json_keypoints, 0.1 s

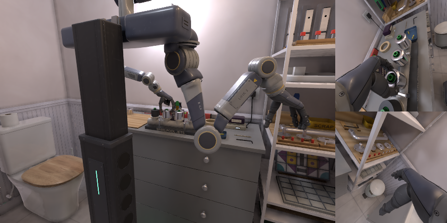R 209 -565 188, 0 1 -100, 50 -87 -1, 96, tips 15 -12 123, 21 106 124, 4 106 125, -13 107 122, -28 104 102. L 427 47 130, 0 0 -100, -67 74 0, 51, tips 14 -12 124, 24 -78 126, 6 -79 125, -10 -43 56, -22 -42 51. Base. Camera -524 -485 388, 85 47 -24, 48 -88 -1
{"right": {"points": [209.2, -566.3, 308.0, 180.0, -515.2, 188.5, 238.1, -615.6, 187.6], "thumb": [15.0, -12.0, 123.1], "index": [21.1, 105.6, 124.2], "middle": [3.9, 106.3, 125.3], "ring": [-12.5, 106.7, 121.6], "little": [-28.1, 104.4, 102.2]}, "left": {"points": [426.6, 46.9, 249.9, 402.8, 73.2, 129.8, 450.5, 20.1, 130.0], "thumb": [14.5, -12.3, 124.2], "index": [24.1, -78.5, 125.6], "middle": [6.2, -79.0, 125.2], "ring": [-10.0, -43.1, 56.0], "little": [-21.8, -41.5, 51.1]}, "base": [0.0, 0.0, 0.000]}

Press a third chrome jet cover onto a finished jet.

{"right": {"points": [209.3, -566.3, 307.9, 180.1, -515.2, 188.4, 238.1, -615.6, 187.5]}, "left": {"points": [426.4, 47.3, 244.1, 407.8, 67.7, 124.1, 445.0, 26.3, 124.2], "thumb": [20.0, -68.9, 100.7], "index": [21.0, -49.0, 117.1], "middle": [5.1, -50.0, 114.2], "ring": [-10.1, -43.2, 56.5], "little": [-21.4, -41.2, 51.1]}, "base": [0.1, 0.0, 0.000]}
